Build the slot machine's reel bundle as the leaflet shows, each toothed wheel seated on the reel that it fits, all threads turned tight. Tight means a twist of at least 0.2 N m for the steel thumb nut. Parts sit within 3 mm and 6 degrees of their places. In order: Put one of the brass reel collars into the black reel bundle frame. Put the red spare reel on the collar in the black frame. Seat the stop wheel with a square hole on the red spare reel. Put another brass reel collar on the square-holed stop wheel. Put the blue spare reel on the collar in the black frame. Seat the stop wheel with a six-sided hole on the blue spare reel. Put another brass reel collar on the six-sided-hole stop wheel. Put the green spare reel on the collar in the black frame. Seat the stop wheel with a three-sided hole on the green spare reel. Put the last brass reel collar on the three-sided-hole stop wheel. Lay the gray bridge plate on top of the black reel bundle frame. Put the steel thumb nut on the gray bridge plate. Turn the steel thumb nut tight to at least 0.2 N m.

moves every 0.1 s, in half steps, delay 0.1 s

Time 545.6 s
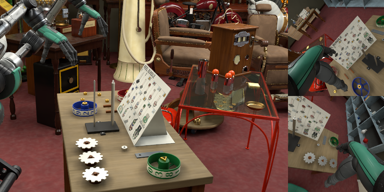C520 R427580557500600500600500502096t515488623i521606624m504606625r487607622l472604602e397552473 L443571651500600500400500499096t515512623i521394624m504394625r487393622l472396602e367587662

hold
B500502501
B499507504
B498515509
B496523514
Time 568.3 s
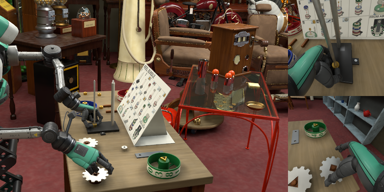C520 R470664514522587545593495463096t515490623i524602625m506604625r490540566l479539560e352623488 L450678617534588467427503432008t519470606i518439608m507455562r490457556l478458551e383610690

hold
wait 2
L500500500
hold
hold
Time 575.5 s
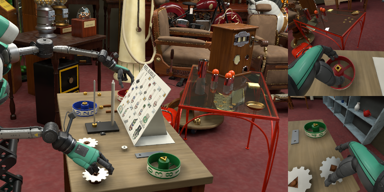C520 R470664514522587545593495463096t515490623i524602625m506604625r490540566l479539560e352623488 L483657724532588466427500432060t515491624i524416625m506416625r490460566l479461559e364608718

hold
hold
hold
hold
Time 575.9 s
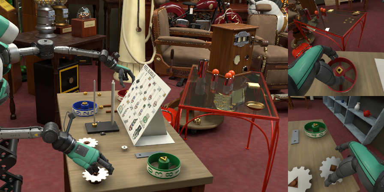C520 R470664514522587545593495463096t515490623i524602625m506604625r490540566l479539560e352623488 L484657724532588466427500432060t515491624i524416625m506416625r490460566l479461559e365608718

L501516497t500498500i500502500m500502500
L502536495t500494500i500503500m500503500r500500499
L502554495498500501500t500498500i500502500m500502500
L502556499t500493500i500503500m500503500e506520493
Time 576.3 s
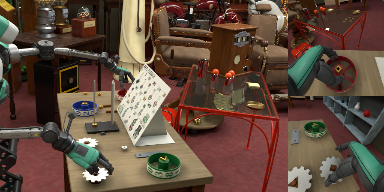C520 R470664514522587545593495463096t515490623i524602625m506604625r490540566l479539560e352623488 L484663723532588466427500432054t515487624i523418625m506418625r490460566l479461559e366611717

L501546502t500502500i501500500m500499500e506514493
L500530500i500499500m500499500
L499512498i500499500
hold
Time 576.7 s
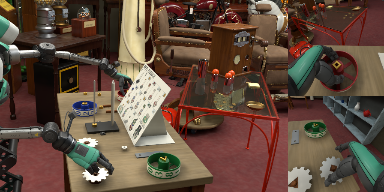C520 R470664514522587545593495463096t515490623i524602625m506604625r490540566l479539560e352623488 L484671723532588465427500432056t515488624i524418625m506418625r490460566l479461559e367613716

L498500501
Lt500497500i500503500m500503500
Lt500491500i500508500m500508500
Lt500488500i500512500m500512500
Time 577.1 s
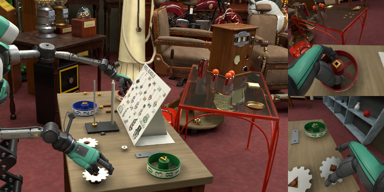C520 R470664514522587545593495463096t515490623i524602625m506604625r490540566l479539560e352623488 L484671724532588465427500432050t515486624i524421625m506421625r490460566l479461559e367613716

Lt500489500i500511500m500511500
Lt500495499i500502499m500502499
Lt501488497i499504499m500504498r500500498l500499498
Lt502478494i499508498m500508497r500500497l501500497
Lt502478494i499510498m499510497r500500497l501500497
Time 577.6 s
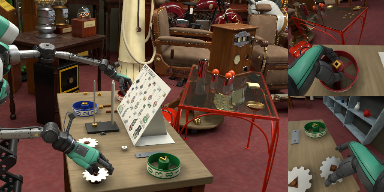C520 R470664514522587545593495463096t515490623i524602625m506604625r490540566l479539560e352623488 L484671723532588465427500432035t515477624i524428625m506427625r490460564l479460558e367613716

Lt502476493i499513497m499513496r500500497l501499498
Li498514497m500514496r500500497l500500498
Lr500500497l500500498
Li498513497r500500497l500500498
hold
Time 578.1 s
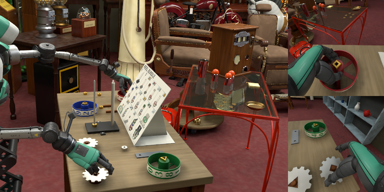C520 R470664514522587545593495463096t515490623i524602625m506604625r490540566l479539560e352623488 L484671724532588465427500432034t515477624i524429625m506428625r490460560l479460554e367613716

Lr500499497l500499498
hold
hold
L500496500r500499499l500499499
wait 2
L498480501r499499499
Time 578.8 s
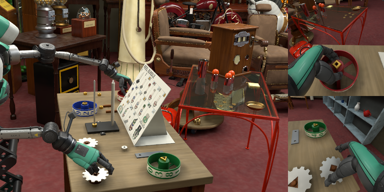C520 R470664514522587545593495463096t515490623i524602625m506604625r490540566l479539560e352623488 L484671724532588465427500432034t515477624i524429625m506428625r490459557l478458551e367613716

L497460497
L486438482
L473426459
L462420442
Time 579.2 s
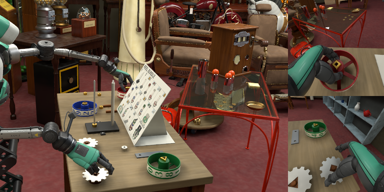C520 R470664514522587545593495463096t515490623i524602625m506604625r490540566l479539560e352623488 L482660720532588466427500432034t515477624i524429625m506428625r490458556l478458551e363607720

L457422429e459446527
L453426424
L452424422500502500500
L450426423
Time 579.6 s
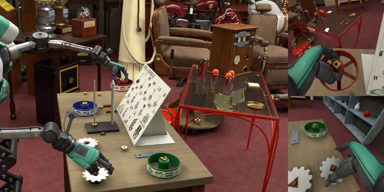C520 R470664514522587545593496463096t515490623i524602625m506604625r490540566l479539560e352623488 L473645705532588466427501432034t515477624i524429625m506428625r490458556l478458551e355598725

L452426422
L452426422
L452424422e484460498
L452424422500500500500e487458494
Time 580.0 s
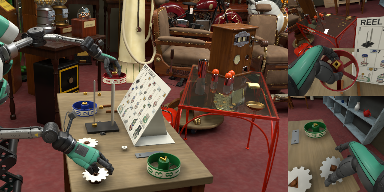C520 R470664514522587545593495463096t515490623i524602625m506604625r490540566l479539560e352623488 L463631690533588466427501432034t515477624i524429625m506428625r490458556l478458551e351591726

L452424422e494460490
L451428420e495460487
L452426418
L453432415
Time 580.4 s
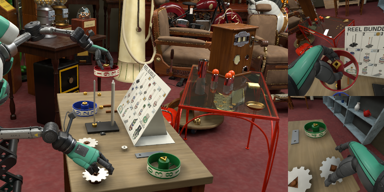C520 R470664514522587545593495463096t515490623i524602625m506604625r490540566l479539560e352623488 L454616674533588466427501432034t515477624i524429625m506428625r490458556l478458551e349583723

L456438410
L460446404
L462452399e522456457
L464464394e526458451
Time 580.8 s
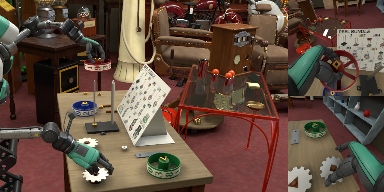C520 R470664514522587545593495463096t515490623i524602625m506604625r490540566l479539560e352623488 L445605656533588466427501432034t515477624i524429625m506428625r490458556l478458551e353575717

L467474390e528460446
L473488390e536468438
L479494392e536472434
L484506405e534480439
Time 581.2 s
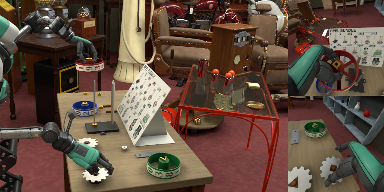C520 R470664514522587545593495463096t515490623i524602625m506604625r490540566l479539560e352623488 L440602633532588466427501432034t515477624i524429625m506428625r490458556l478458551e359568705

L490508420e528486446
L495510444e520492460
L496508463
L498502484
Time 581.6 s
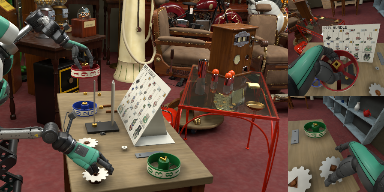C520 R470664514522587545593495463096t515490623i524602625m506604625r490540566l479539560e352623488 L438604621532589466427501432034t515477624i524429625m506428625r490458556l478458551e364566695

L499498496499500498500
L498498501
hold
L502498499
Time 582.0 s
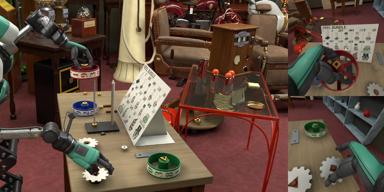C520 R470664514522587545593495463096t515490623i524602625m506604625r490540566l479539560e352623488 L438605620533588466427501432034t515477624i524429625m506428625r490458556l478458551e364566695

L516500498501500502500
L532502494503500503500
L548502490503500503500
L553504487503500503500
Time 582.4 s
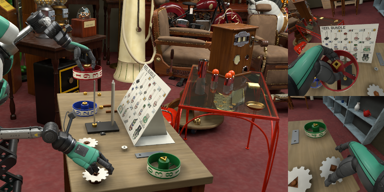C520 R470664514522587545593495463096t515490623i524602625m506604625r490540566l479539560e352623488 L444605619531589468427501432034t515477624i524429625m506428625r490458556l478458551e367567691

L541510490503500503500
L524516495
L508520499
L501522502e501502502
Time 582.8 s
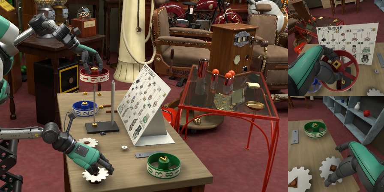C520 R470664514522587545593495463096t515490623i524602625m506604625r490540566l479539560e352623488 L450609617530590469427501432034t515477624i524429625m506428625r490458556l478458551e371570687

L498530501e500502504
L498542501
L500566500t503475493m499512497r500499500
L501588502
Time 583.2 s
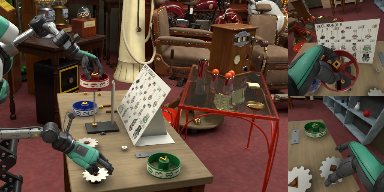C520 R470664514522587545593495463096t515490623i524602625m506604625r490540566l479539560e352623488 L450618617530590469427501432034t515478624i524429625m506428625r490458556l478458551e372572688

L501606502e519532503
L500612500e522538500
L502614499e524542495
L503614501e523542493
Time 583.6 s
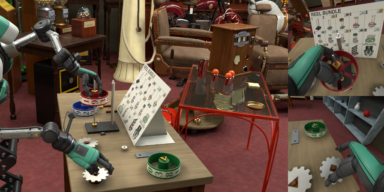C520 R470664514522587545593495463096t515490623i524602625m506604625r490540566l479539560e352623488 L450640617530590469427501432034t516478624i524429625m505428625r490457556l478458551e377579688

L501606502e520540492
L503592501e520540492
L503572501502500499500
L503548501e513538499
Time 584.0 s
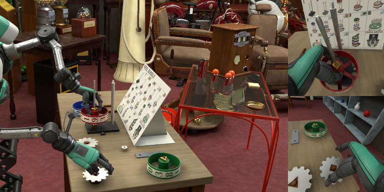C520 R470664514522587545593495463096t515490623i524602625m506604625r490540566l479539560e352623488 L450660617529590469427501432034t516478624i524430625m505429625r490457556l478458551e380588687

L501530502e509534505
L501522502t501475493i499511497m501511496e506530509
hold
hold
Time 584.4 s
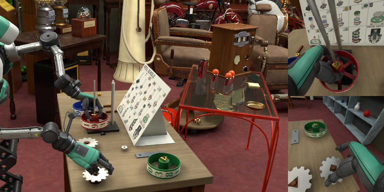C520 R470663514522587545593495463096t515490623i524602625m506604625r490540566l479539560e352623488 L450664617530590469426501432034t516478624i524430625m506429625r490457556l478458551e382593688

L503506501500500500500
hold
hold
L502500499500500500500
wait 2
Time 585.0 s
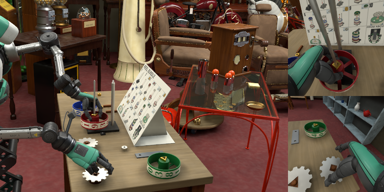C520 R470664514522587545593495463096t515490623i524602625m506604625r490540566l479539560e352623488 L450664617530590469426501432034t516478624i524430625m506428625r490457556l478458551e382593688

L501500502
L500498500
hold
hold
hold
L500498500
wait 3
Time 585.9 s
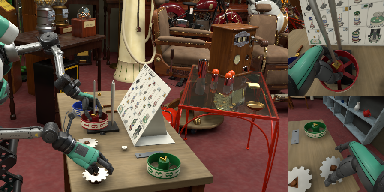C520 R470664514522587545593495463096t515490623i524602625m506604625r490540566l479539560e352623488 L449664617530590469426501432034t516478624i524430625m506428625r490457556l478458551e382593688

hold
R496514506t500498500i500504499m500502500 L501504502t500486497i499506499m500506498
R495528509 L503506501t500499500i500501500m500501500
R495544509m500502500 L503506501t500501500i500499500m500499500
R500546504 Lt500501500i500498500m500498500
R501540502 Lt500501500i500497500m500498500
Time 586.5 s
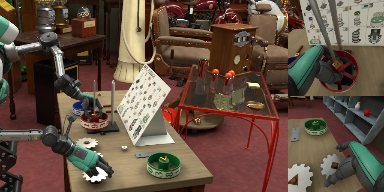C520 R469670515522587545593496463096t515488623i524606624m506606625r490540566l479539560e352623488 L450664617530590469426501432037t516481624i524429625m506427625r490457556l478458551e382594688

R500526500t500503501i500494501m500497500 L500498500t500502500i500497500m500497500
R497512499t500509501i500489501m500492500 L498484501t500507500i500493500m500493500r500502502l500501502
Rt500505501i500486501m500488500 L497468503t500507500m500494500r500501504l500501503
Rt499498499i500495500m500488500 L488452513t500504500i499495500
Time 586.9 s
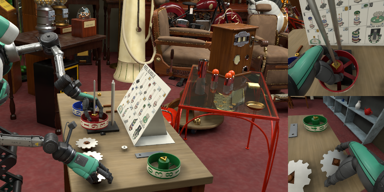C520 R469674515522587545593495463092t516492624i524597625m506601625r490540566l479539560e352622488 L450663617530590469426501432047t516485624i524423625m506422625r490458557l478459552e381592689

R500504500t499506501m501500500l500500499 L476444527r500501506l501501505e475462536
Rt500519503i499495501m500499500r500501498l500500498 L461452554
Rt501531503i499490501m500495500r500500497l501500497 L453468581r500501505l501501504
Rt500529502i499487502m500491500 L464486603r500500502e441488590
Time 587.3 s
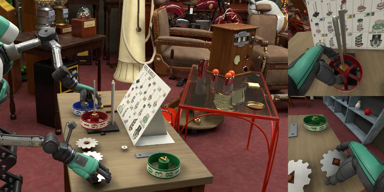C520 R469674515522587545593495463085t516496625i524596625m506595625r490540565l478539559e352622488 L444653625531590469426502432052t515487624i523420625m506420625r490460564l479460558e374586700

Rt500527500i499481501m500490499r500500497l501501497e500506500 L480498611r500500502e437494590
Ri499478501r500500497 L489504614l500500501e432504583
Ri499477501m500492500l500500498 L489506614e427514581
Ri499479501m500494500r500500497l500500498 L492502615498500501500e422516574
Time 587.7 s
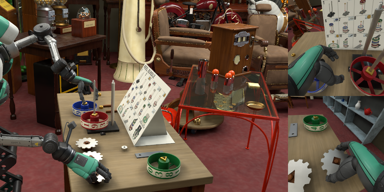C520 R469674515522587545593495463078t516500625i524597625m506589625r490540562l479540556e352623488 L439652648531590469426501432052t515487624i523420625m506420625r490460566l479461559e360587717

L492506615e421520566
Rm500495500r500501497l500501498 L491506613e420522558
L491516613e421526551
Rr500501498l500501498 L496518614e428524540
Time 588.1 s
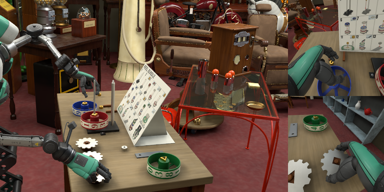C520 R469675515522587545593495463078t515500625i524597625m506589625r490540559l478540553e352623488 L438654671531589467426501432052t515487624i523420625m506420625r490460566l479461560e344591730

L500520614
L500524612
Rt502525500i498480501r500501499l500501499 L499528610497498499500
L503532609
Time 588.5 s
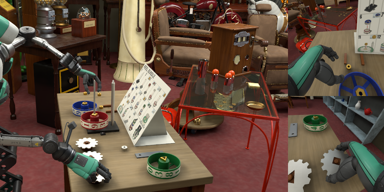C520 R469675515522587545593495463078t515500625i524597625m507589625r490541557l478541552e352623488 L438658694531589467426501433052t515487624i523420625m506420625r490460566l479461560e331597735

L504536608
Rr500501499 L505540605500500500500
L507542603
L506538590499500498500
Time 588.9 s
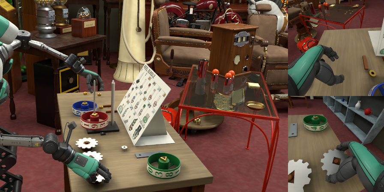C520 R469675515522587545593495463078t516500625i524597625m506589625r490542556l478542551e352623488 L439666715531589466426500432052t515487624i523420625m506420625r490460566l479461560e325602737

Rt501523500i499481501r500501499 L507532572
L505524550
L504516533
Rt501521501i498484501m499496500 L502508516
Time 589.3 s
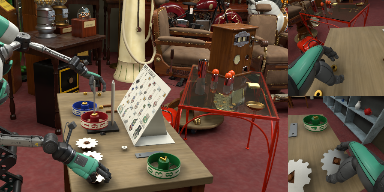C520 R469675515522587545593495463077t516500624i524597625m506589625r490543556l478542551e352623488 L440672729532588466426500432052t515487624i523420625m506420625r490460566l479461560e325604737

Rt501519501i498485501m499497500
Rt501517501i499486501m500498500 L500500500500500500500
Ri499483501
Ri499482501
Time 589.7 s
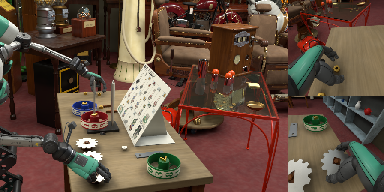C520 R469675515522587545593495463078t516500624i524597625m506590625r490543556l478542551e352623488 L440673731532588466426500432052t515487624i523420625m506420625r490460566l479461560e325605737

Rt501518501m500497500
hold
Ri499484501
L501500497
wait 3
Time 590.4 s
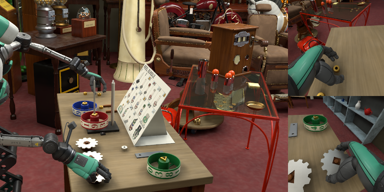C520 R469675515522587545593495463078t516500624i524597625m506590625r490543556l478542551e352623488 L440673730532588466426500432052t515487624i523420625m506420625r490460566l479461560e325605737

hold
Lt499502500i499496501m500505499
Lt499510501i497487502m499517489
Lt500519500i495480500m499531472
Lt500521499i494480498m500531458
Rt501517501 Lt500515498i494487497m501517464
